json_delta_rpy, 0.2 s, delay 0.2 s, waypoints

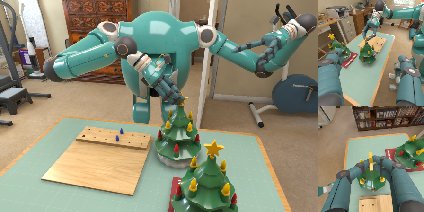R 510 37 245, 24 71 -66, 95 -31 1, 4, tips 0 -11 145, 12 10 147, -12 10 146. L 428 290 365, 19 -89 -41, -98 -19 -4, 126, tips 0 75 145, 12 -74 147, -12 -74 147. Base. Camera 1129 -82 553, -87 8 -48, 8 100 1

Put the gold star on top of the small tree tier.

{"right": {"position": {"x": -0.1, "y": 0.1, "z": -2.3}, "rotation": {"roll": 0.1, "pitch": -0.1, "yaw": 0.3}, "grip": 0.00, "thumb": {"thumb_x": 0.0, "thumb_y": 1.5, "thumb_z": -1.0}, "index": {"index_x": 0.0, "index_y": -2.0, "index_z": -0.5}, "middle": {"middle_x": 0.0, "middle_y": -2.0, "middle_z": -0.5}}, "left": {"position": {"x": -0.3, "y": 0.0, "z": 0.1}, "rotation": {"roll": 0.0, "pitch": 0.0, "yaw": 0.1}}, "base": {"forward": -0.4, "left": -0.2, "turn_left": 0.0}}
